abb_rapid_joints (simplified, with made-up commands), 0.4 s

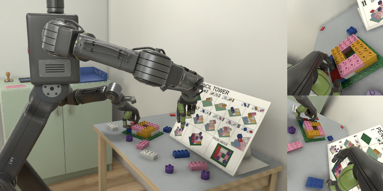R joints 76 42 -96 88 104 -43 -40, 500 -120 140, 0 0 -100, 27 96 0, 47, tips 15 16 124, 24 77 125, 7 78 125, -10 40 66, -22 39 60. L joints -6 13 -36 118 -27 -93 71, 346 145 29, 1 -3 -100, -80 -60 1, 16, tips 17 -24 108, 18 -66 108, 6 -45 62, -10 -42 56, -22 -42 51. Torso joints 472. Base. Camera 68 -1175 549, 24 94 -26, 97 -24 3
T_ROB_R: MoveAbsJ [76.3,42.2,-96.5,87.7,104.2,-42.6,-40.4], v10, fine, tool0;
T_ROB_R: g_MoveTo 46.6;
T_ROB_R: Set_thumb [15.2,15.9,124.1];
T_ROB_R: Set_index [24.2,77.5,125.3];
T_ROB_R: Set_middle [6.7,77.7,124.8];
T_ROB_R: Set_ring [-10.0,40.2,65.9];
T_ROB_R: Set_little [-21.7,38.8,59.7];
T_ROB_L: MoveAbsJ [-5.8,13.0,-35.5,117.5,-27.5,-92.8,70.8], v10, fine, tool0;
T_ROB_L: g_MoveTo 16.5;
T_ROB_L: Set_thumb [17.3,-24.1,107.7];
T_ROB_L: Set_index [17.8,-66.5,108.2];
T_ROB_L: Set_middle [6.1,-44.6,62.5];
T_ROB_L: Set_ring [-10.1,-42.5,56.0];
T_ROB_L: Set_little [-22.0,-41.7,51.0];
Set_torso [471.9];
Set_base [0.0,0.0,0.0];

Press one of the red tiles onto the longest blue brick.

T_ROB_R: g_MoveTo 46.5;
T_ROB_R: Set_thumb [15.4,15.4,124.1];
T_ROB_R: Set_index [24.2,77.4,125.3];
T_ROB_R: Set_middle [6.7,77.6,124.8];
T_ROB_R: Set_little [-21.5,38.8,59.8];
T_ROB_L: MoveAbsJ [-5.9,12.8,-35.9,118.5,-28.8,-95.0,70.1], v20, fine, tool0;
T_ROB_L: g_MoveTo 6.0;
T_ROB_L: Set_thumb [17.6,-33.8,106.8];
T_ROB_L: Set_index [18.1,-59.2,108.4];
T_ROB_L: Set_middle [6.1,-43.6,74.5];
T_ROB_L: Set_ring [-10.1,-40.5,66.0];
T_ROB_L: Set_little [-21.0,-38.7,60.0];
